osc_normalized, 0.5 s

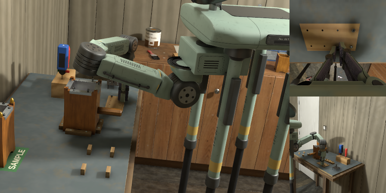R 379 -309 44, 0 0 -100, -26 -97 0, 8. Base. Camera 743 1423 816, -24 -89 -39, -97 21 10

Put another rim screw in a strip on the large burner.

[0.215, 0.160, 0.424, 0.000, 0.000, 0.000, 1.00, 0.000, 0.000, 0.000]
